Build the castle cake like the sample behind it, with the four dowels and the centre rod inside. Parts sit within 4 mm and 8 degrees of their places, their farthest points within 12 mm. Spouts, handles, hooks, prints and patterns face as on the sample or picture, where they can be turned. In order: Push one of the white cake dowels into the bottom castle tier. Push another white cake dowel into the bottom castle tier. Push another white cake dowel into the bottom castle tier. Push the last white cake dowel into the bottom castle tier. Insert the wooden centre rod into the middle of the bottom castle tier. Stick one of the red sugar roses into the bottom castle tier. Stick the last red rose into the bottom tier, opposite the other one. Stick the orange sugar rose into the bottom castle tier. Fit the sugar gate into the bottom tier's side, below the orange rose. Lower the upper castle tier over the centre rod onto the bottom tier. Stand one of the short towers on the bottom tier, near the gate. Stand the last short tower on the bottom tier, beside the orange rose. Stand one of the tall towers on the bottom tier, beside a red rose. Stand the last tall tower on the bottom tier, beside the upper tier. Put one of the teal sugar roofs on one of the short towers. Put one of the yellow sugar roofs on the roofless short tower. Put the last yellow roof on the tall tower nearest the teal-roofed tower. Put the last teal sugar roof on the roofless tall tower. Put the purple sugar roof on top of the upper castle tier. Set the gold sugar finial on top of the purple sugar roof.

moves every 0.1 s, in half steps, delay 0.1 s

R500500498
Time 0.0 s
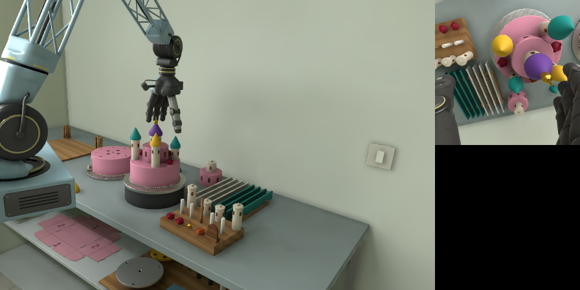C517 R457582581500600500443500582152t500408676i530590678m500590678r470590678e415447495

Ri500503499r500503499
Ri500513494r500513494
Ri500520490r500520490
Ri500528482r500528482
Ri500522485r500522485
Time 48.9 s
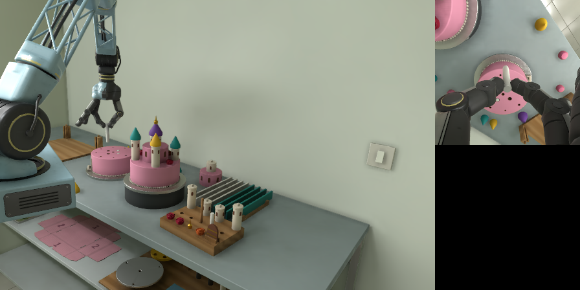C517 R388597620497600500401497487006t500484675i530608670m500513678r470595676e412461525

R470538598502498502500
R473542598502496500500
R477546595
R479548586
R485546575502498502500
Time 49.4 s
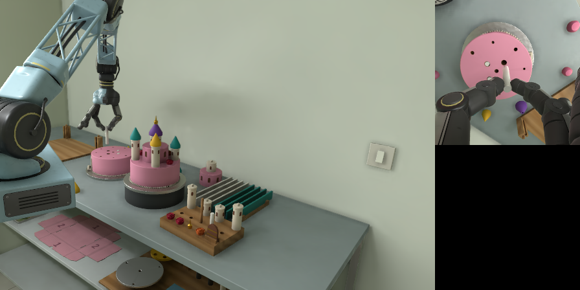C517 R380610649496600499401496484006t500484675i530608670m500513678r470595676e408484552

R494538548
R499528523
R501514506
hold
R502498500502500500500
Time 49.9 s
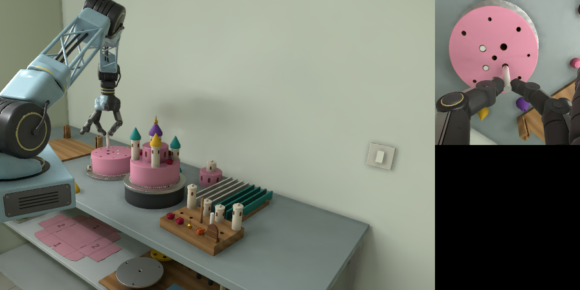C517 R379617656496600500401496484006t500484675i530608670m500513678r470595676e408491558

R502498498
R502500498
R502506500
R502510500500500502500
R502512500
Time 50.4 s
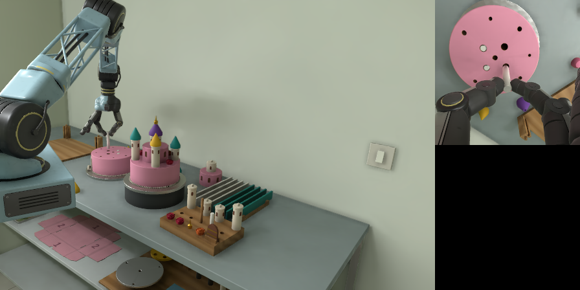C517 R379618656495600500401496484006t500484675i530608670m500513678r470595676e408492558

R502512500
R500512500
R500512500
R500508500
hold
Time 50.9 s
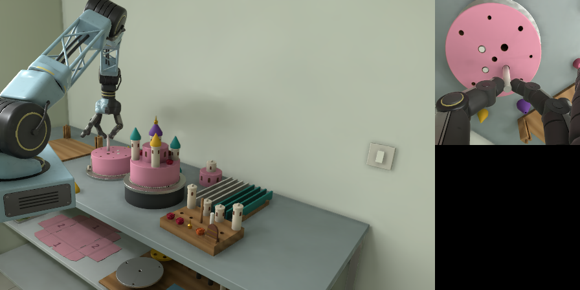C517 R379621656495600500401495484006t500484675i530608670m500513678r470595676e408493558

hold
R500514498
R502526498
R502536498498500500500
R500542500
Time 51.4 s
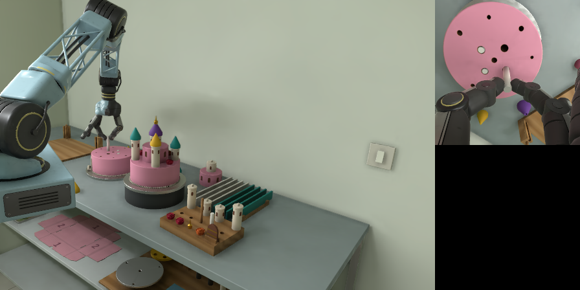C517 R379624656495600500401495484006t500484675i530608670m500513677r470595676e409495560

R500546500
R500546498
R500542498
R500538498
R500526498
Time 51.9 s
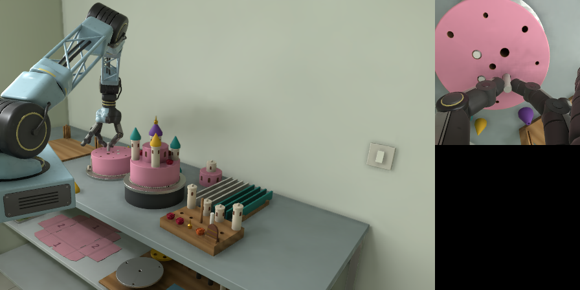C517 R379632656495600500401495484006t500484675i530608670m500513677r470595676e409499563

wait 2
R502506498t500515494m500475488
R502502498t500505498m500491497
Rt500499500m500499500
R500502500m500501500
Rt500499500
Rt500499500
Rt500497500i500501499m500502500r500502499
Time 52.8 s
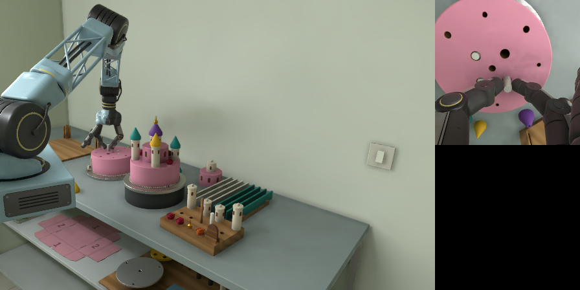C517 R379633656495600500401495484010t500482675i530608670m500516678r470595676e409500563

R500500498
Rm500503499
Ri500507495m500502500r500509496
R500494500i500511493r500518490
R500486500i500517487r500520488
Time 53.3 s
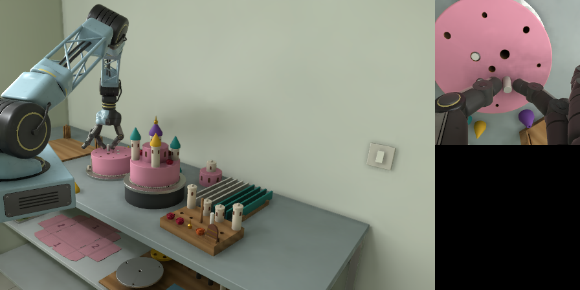C517 R379633656495600500401495484016t500479675i530605672m500518678r470598675e409500563

R502474500i500513490r500518488
R502468498t500499500i500509492r500512491
R500472498i500506495r500508494
R500480500t500501501m500498500r500505496
R504488501501500494500t500504500m500495500
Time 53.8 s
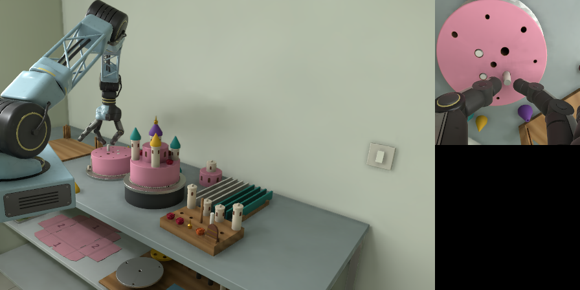C517 R379627656495600500401495484017t500479675i530622659m500519678r470622659e409496561

R509492502500500490500
R504494499500500492500t500505500m500495500
Rt500502500m500497499
Rt500507497i500497502m500489495r500497502
R500500500t500502500i500500499m500498500r500499500
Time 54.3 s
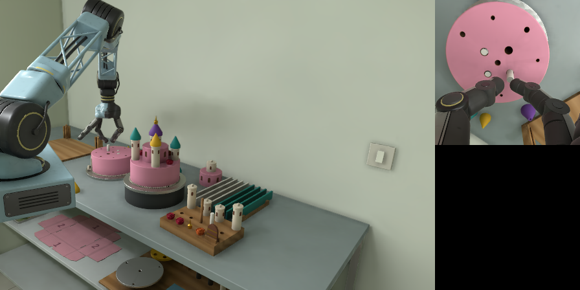C517 R380625656500600500401500484007t500483676i530625657m500513678r470625657e406495560

Rt500504500i500501499m500498501r500501499
Rm500500503
Rt500503501m500497501
Rt500503501
R500508500t500502500m500498499
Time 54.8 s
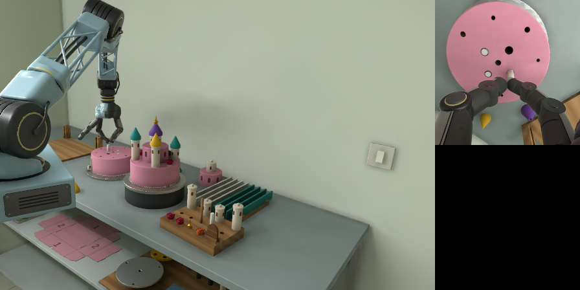C517 R380626656500600500401500484000t500488676i530625657m500509679r470625656e406495561

R502516500t500506497i500497503m500489495r500497503
R502526500t500503498i500493506m500493497r500493506
R500530500i500493506r500493506
R500540498m500495499r500494505
R500546500t500503499i500495504m500496499r500495504
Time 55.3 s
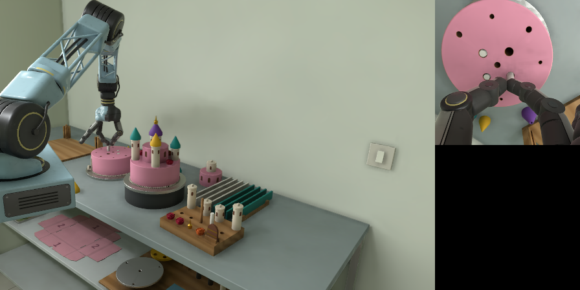C517 R380631656500600500401500484000t500488676i530619662m500507677r470619662e406498562

R502542498t500502499r500496503
R502534498r500497502
R502524500i500498501m500497499r500498501
Rt500505498i500499500m500492497r500498501
Rt500501499i500496502m500497499r500494504
Rt500502499i500492505m500495498r500492505
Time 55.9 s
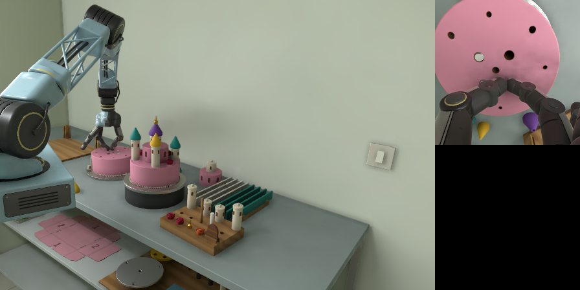C517 R380635656500600500401500484000t500488675i530614666m500507677r470613666e405500564

Rt500501500m500498500
Rt500501500i500497502r500498501
Ri500501500r500502499
Rt500495501i500518487m500505502r500518487
Rt500498501m500503502
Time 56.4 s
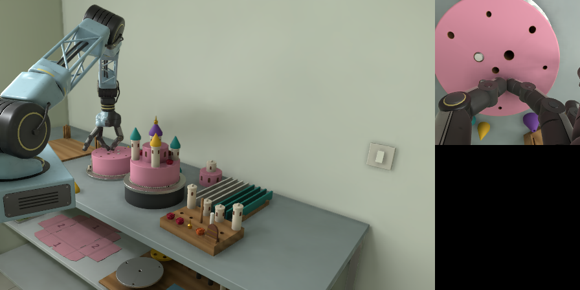C517 R381635656501600500401501484000t500488674i530608670m500507677r470607670e405500564

hold
Rt500498501
Rr500502498
Rm500504502
Rt500494501m500505501
Rt500502498i500498502m500493496r500496503
Rt500510494i500494505m500482489r500493506
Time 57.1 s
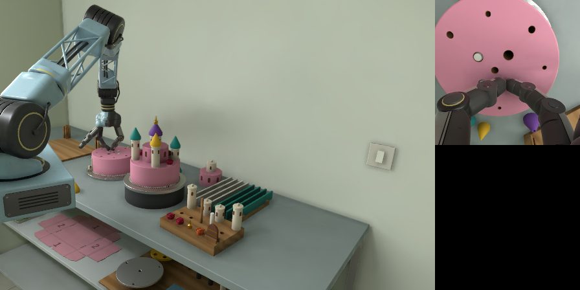C517 R381636656501600500401501484000t500486674i530625657m500507676r470624657e405500564

Rt500515492i500491508m500475485r500493506
Rt500514493i500491507m500477486r500492506
Rt500507497i500492506m500486493r500492506
Rt500501499i500492506m500495497r500492506
Rt500495502i500492505m500504502r500492505
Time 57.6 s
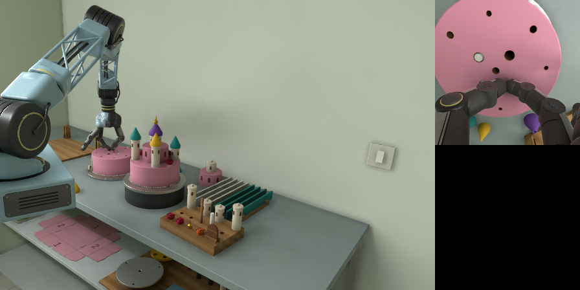C517 R381636656501600500401501484000t500487672i530614665m500505674r470614665e405501564

Rt500493503i500492505m500507503r500492505
Ri500498501r500493504
Rt500498501i500500499m500499500r500498501
Rt500507497i500501499m500488494
Rt500514493i500497501m500478486r500498501
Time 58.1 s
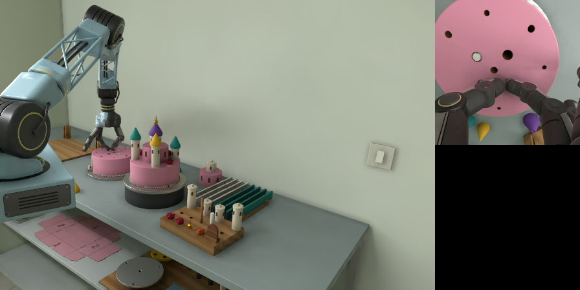C517 R380636656501600500401501484000t500485672i530606670m500505674r470604671e405501564

Ri500493504m500479487r500495503
R498510498t500508496i500492505m500486492r500491504
Rt500502500i500491504m500495498r500491504
Rt500495502i500491504m500504502r500491504
Rt500492503i500493503m500509504r500492503
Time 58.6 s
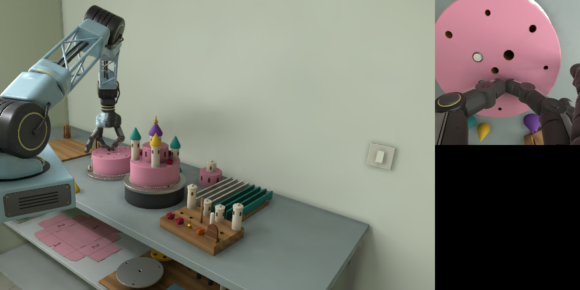C517 R381636656501600500401501484000t500486671i530597675m500504673r470596675e405501564

R500504498t500487504i500521488m500521506r500522487
R500494500t500487505m500521506
R501478496t500486504i500519489m500523505r500523487
R499460488t500492502i500515489m500518503r500513491
R502446473t500497500i500510491m500505500r500510493
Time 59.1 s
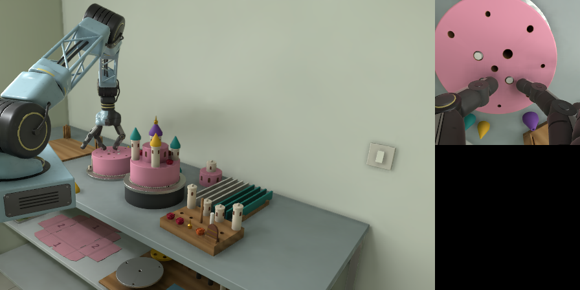C517 R380633656500600500401500484031t500472675i530615665m500526679r470616664e406499563

R505442444500498500500t500501500i500508493m500498499r500507494
R507448419t500502500m500494499
R511452406500498500500t500503500m500495499
R512456401498498500500r500504496
R517462396498498500500t500502500
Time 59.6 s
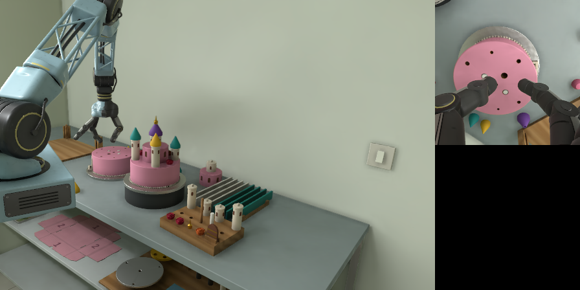C517 R382618634500600501402501482030t500473676i530625656m500525678r470621660e408477546

R521466395498496500500m500498500
R523468395t500501500
R525472397498496500500
R530476398t500501500
R536478398496496501500m500499500
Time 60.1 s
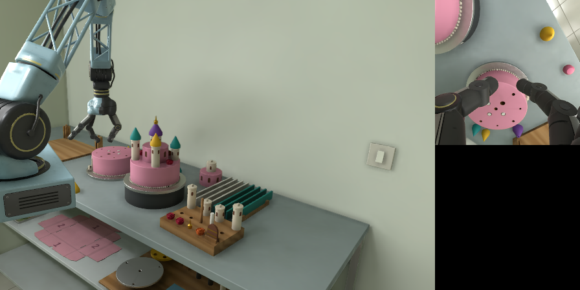C517 R388611609501600502402501479027t500474675i530625657m500524678r470622659e410463529

R540482398496496501500
R544486399498496500500
R547488402498496500500
R553492403498494500500
R558496408498494500500
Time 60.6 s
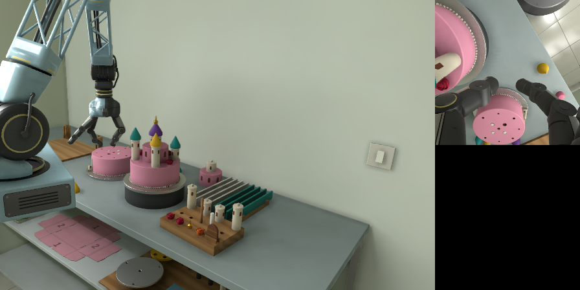C517 R400606582500600501403500475025t500474675i530625657m500523678r470622659e412451508

R561498410498496500500
R565500413498496500500
R570504416498494500500
R575508419
R578508424498496498500e504490458
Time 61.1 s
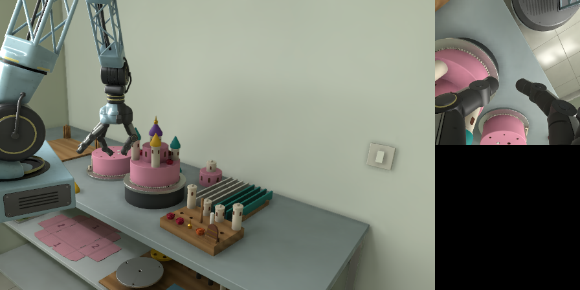C517 R417606559500600501405500470025t500474675i530625657m500523678r470622659e413445490

R581510428500494498500e509494465
R584512431e518498468
R589514436498496500500e527502472
R590514440498496500500e533508475
R593516446500496498500e540510477
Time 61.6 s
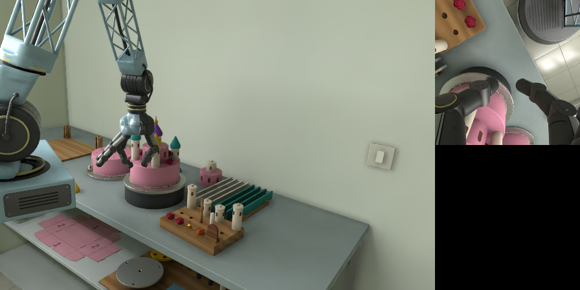C517 R440610540499600501406499466025t500474675i530625657m500523678r470622659e417444480

R593518448500496498500
R596518451498496498500
R599520457500496498500
R599524463500496498500
R601526465
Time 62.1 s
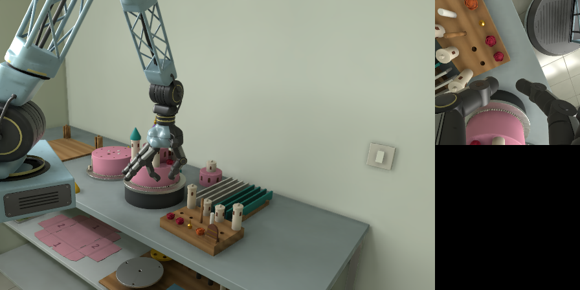C517 R469616526499600501408500462025t500474675i530625657m500523678r470622659e435449472

R602530468500498498500
R598534471500498498500
R597540476500498498500
R594546480500498498500
R583550485500498498500
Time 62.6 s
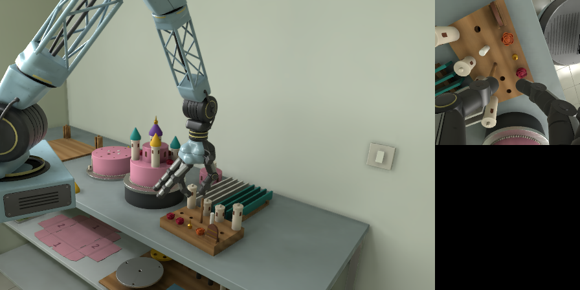C517 R495626518499600501409499459025t500474675i530625657m500523678r470622659e454461468

R565548488
R538538496
R516526501
hold
hold
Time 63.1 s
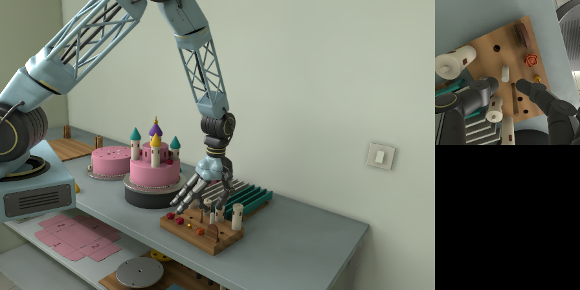C517 R505635517499600501409500459025t500474675i530625657m500523678r470622659e463468468

hold
R500500500
R500502500
R500508502
R500516502
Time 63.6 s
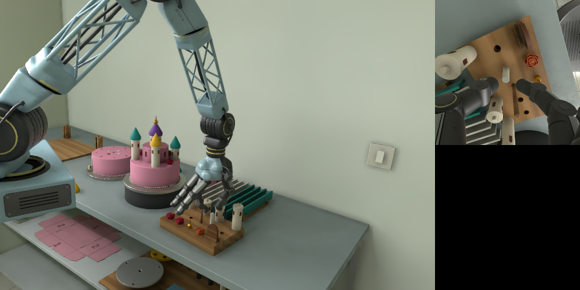C517 R505635517500600500409500459025t500474675i530625657m500523678r470622659e463468469

R500528502
R500532502t500502501m500497500r500503497
R500524502t500501500m500497499
R500514500t500505499i500496503m500490497r500501499
Rt500502500i500500501m500499500r500503497
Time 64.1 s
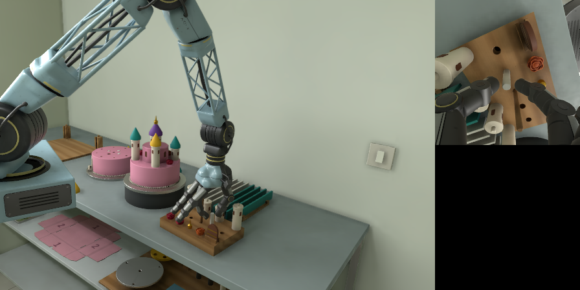C517 R505642517500600500409500459020t500476676i530624657m500519677r470621660e467472472

Rt500503499i500499501m500496499r500503497
Rt500500501i500502498m500504501r500505496
Rt500501501m500499501r500504496
Rt500504501i500501499m500497501
Rt500505500
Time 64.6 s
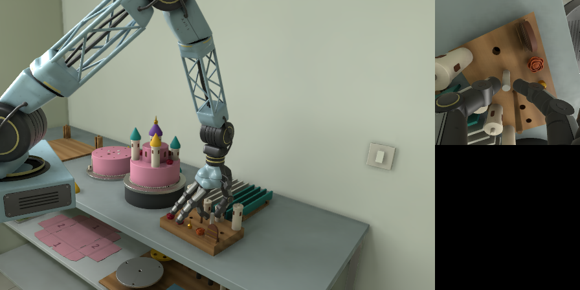C517 R505642517500600500409500459016t500478676i530624657m500517678r470624658e467472472

Rt500506500m500495500
Rt500506500m500495500
Rt500506497i500498502m500490496r500499501
Rt500513494i500495505m500478490r500495505
Rt500520490i500493506m500468482r500493506
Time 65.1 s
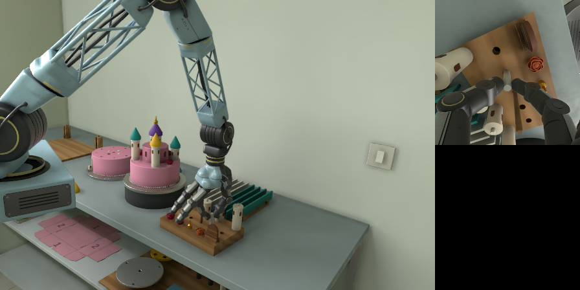C517 R505642517500600500409500459008t500483676i530623658m500514678r470624658e467472472

Rt500520490i500493506r500493506
Rt500521490i500492506m500468482r500492506
Ri500492506m500468483r500492506
Ri500492506r500492506
Ri500492505r500492505
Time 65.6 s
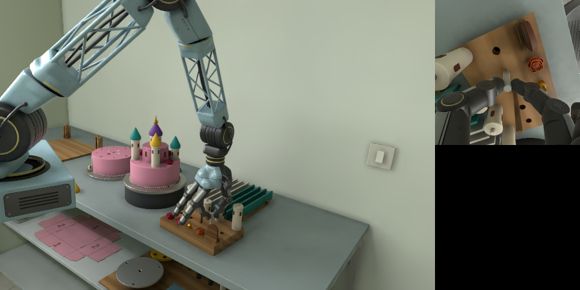C517 R505642517500600500409500459006t500484675i530612667m500513678r470612667e467472472

R500496500i500492505r500492505
R500484500i500493504r500493504
R500464500i500493504r500493504
R500442500
R500422498t500520491i500495502r500495502e453456479
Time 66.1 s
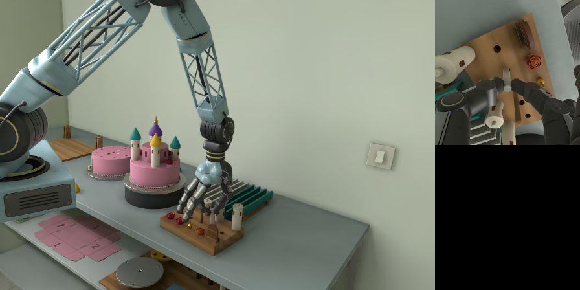C517 R505636517500600500409500459006t500484675i530602673m500513678r470602673e465470470

R500408498e444450475
R496406501i500497501r500497501e441452473
R489418504i500496502r500496502e446460479
R470434510e447464489
R441446521498500500500e439462501
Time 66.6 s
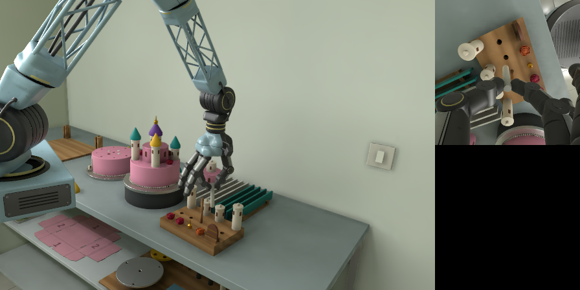C517 R503614518500600501409501459006t500484675i530596676m500513678r470596676e450458464

R416452528
R403460537500502500500
R400470541500502502500
R401476543500502502500
R402478547500502502500
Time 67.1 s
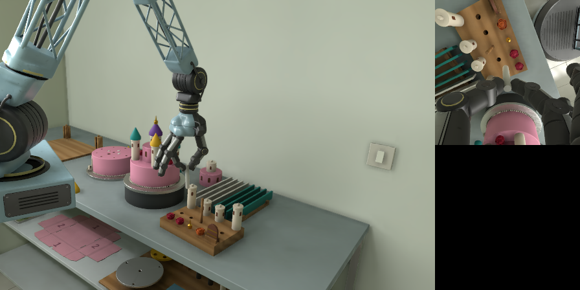C517 R479603527501600500408501460006t500484675i530595677m500513678r470594677e432447466

R402480551500504502500
R403484553
R406486557501502504500
R408486560501502504500
R411488564501504504500
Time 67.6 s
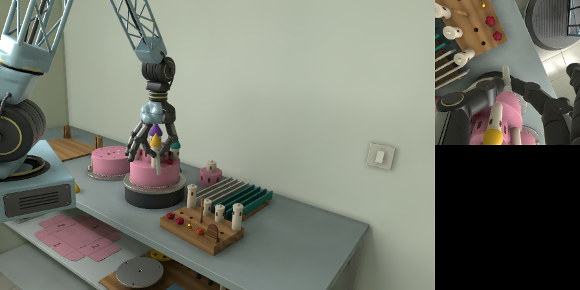C517 R451597542500600500407500463006t500484675i530594677m500513678r470594677e416442473

R412488568
R413488571500504502500
R416490575500504502500
R420492578500504502500
R425494579
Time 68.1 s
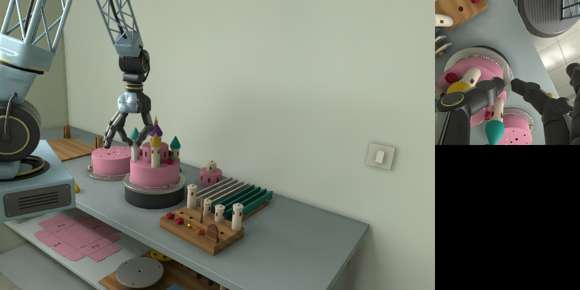C517 R429595560499600500406499466006t500484675i530594677m500513678r470594677e413442480

R425494583501504504500
R428494587
R433496588500504502500
R435498589
R440500592502502502500
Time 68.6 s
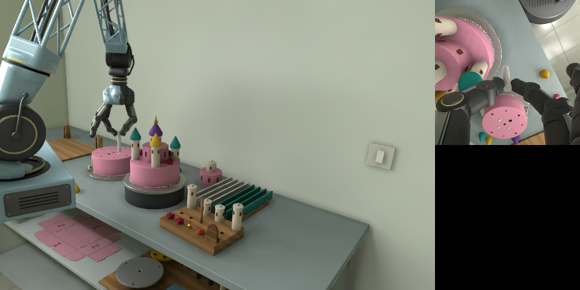C517 R410593582498600499405497470006t500484675i530594677m500513678r470594677e416447494

R444502595502504502500
R447504597502504502500
R447508599
R452512600502502502500
R457518599
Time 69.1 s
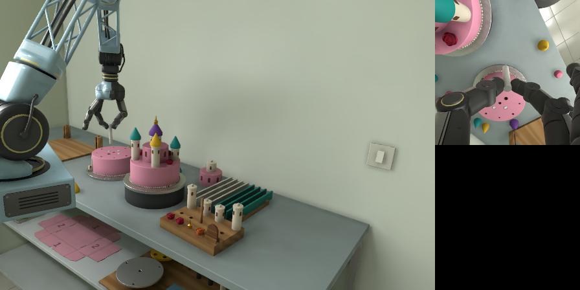C517 R394595612496600499404496473006t500484675i530594677m500513678r470594677e418459519

R461524598502502502500
R464534600502504500500
R469548594
R473560585
R480566570502500502500
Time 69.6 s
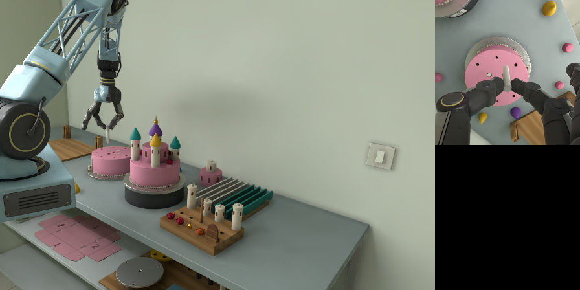C517 R384606637496600499403496475006t500484675i530594677m500513678r470594677e415477543

R486562552
R496548529
R498528511
R500510502
hold
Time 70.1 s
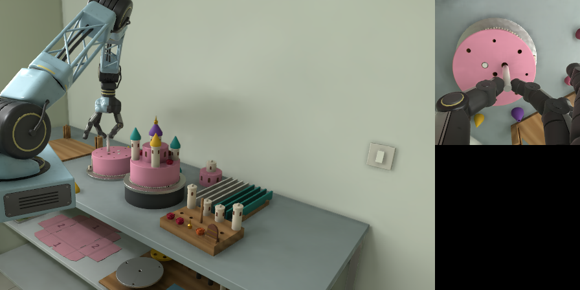C517 R382617645496600499403496475006t500484675i530594677m500513678r470594677e415486551

hold
hold
R505502497
R508508498500500502500
R506512499
R502512500
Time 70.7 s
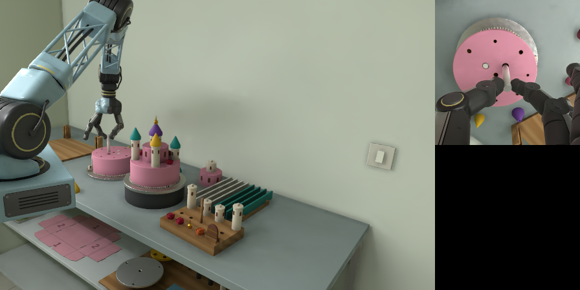C517 R383618645495600500403495475006t500484675i530594677m500513678r470594677e415486551

R500512498
R500512500
R502508500
R500504500
hold
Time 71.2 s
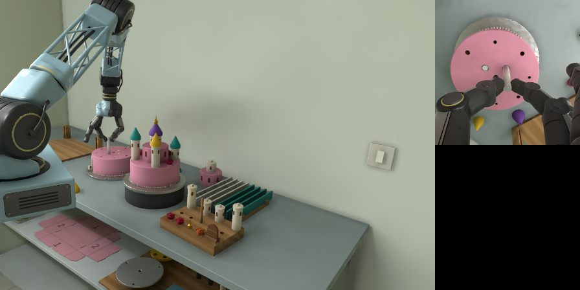C517 R383621645495600500403495475006t500484675i530594677m500513678r470594677e416488552

hold
R502512500
R502524500m500467482
R502534500
R500540500
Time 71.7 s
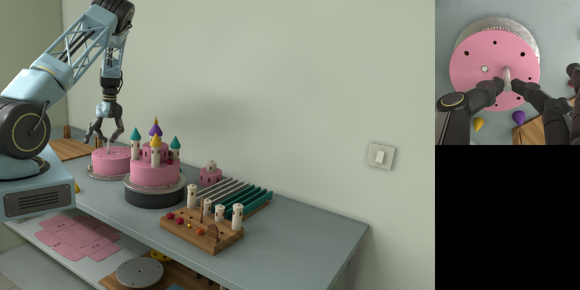C517 R383623645495600500403495475006t500484675i530594677m500513677r470594677e416490554

R500544498
R500544498
R500538500
R500532498
R500522498
